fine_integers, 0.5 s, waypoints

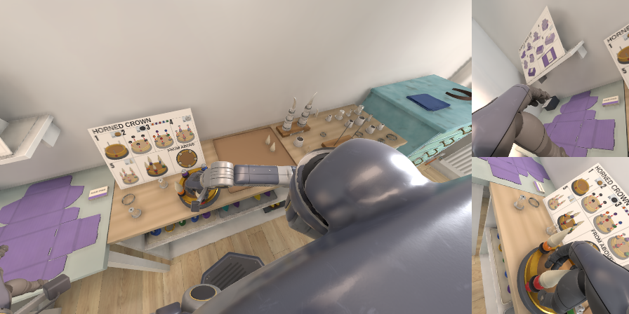R 401 -94 109, 0 0 -100, 90 43 0, 39, tips 15 20 124, 24 74 125, 7 74 125, -10 40 66, -22 39 59. L 400 329 264, 54 17 -82, -79 -24 -57, 96, tips 15 12 123, 21 -106 124, 4 -106 125, -13 -107 122, -28 -104 102. Base. Head -37 52. Camera 93 -46 697, 50 -37 -78, -60 -80 0
40103,-9367,10861,16691,26585,-39,3890,1459,1998,12411,2410,7367,12512,675,7408,12501,-985,4049,6589,-2156,3932,5913,40016,32858,26369,-21029,15564,-4794,9600,1505,1200,12308,2110,-10568,12423,401,-10621,12529,-1254,-10690,12154,-2815,-10437,10222,0,0,0,-6417,9006

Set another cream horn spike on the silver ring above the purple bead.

40099,-9395,13614,12606,28747,-13,3848,1475,2007,12413,2409,7406,12512,678,7415,12498,-989,4032,6585,-2115,3941,5900,40011,32874,26370,-21039,15561,-4782,9600,1505,1200,12308,2110,-10567,12423,401,-10621,12530,-1254,-10690,12154,-2815,-10437,10222,4,0,-1,-6412,9006
